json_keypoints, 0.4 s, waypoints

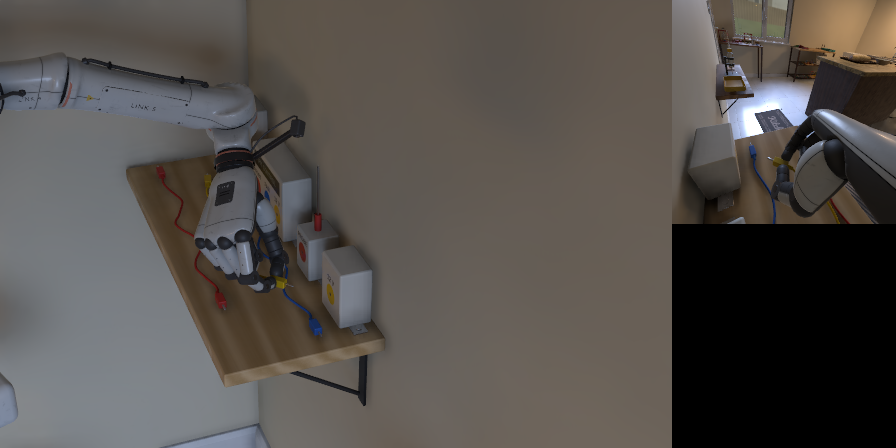R 528 -361 44, 19 -41 -89, -87 -49 4, 0, tips 25 51 154, 26 80 156, 9 64 89, -14 61 80, -31 59 72. Base. Camera -364 -1525 1050, 56 64 -52, 76 -65 1
{"arm": {"points": [505.7, -312.7, 151.6, 537.2, -356.5, 44.0, 519.7, -366.3, 44.7], "thumb": [24.8, 50.9, 153.8], "index": [25.8, 80.4, 156.2], "middle": [9.2, 64.0, 89.1], "ring": [-14.0, 60.5, 79.9], "little": [-31.4, 59.2, 72.4]}, "base": [0.0, 0.0, 0.000]}

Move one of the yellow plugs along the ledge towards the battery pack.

{"arm": {"points": [490.9, -339.1, 152.0, 534.8, -371.5, 44.6, 520.6, -386.4, 45.3], "thumb": [26.7, 64.6, 147.4], "index": [27.9, 67.7, 148.9], "ring": [-14.1, 60.8, 79.7], "little": [-30.8, 59.2, 72.3]}, "base": [-0.2, 0.1, 0.000]}
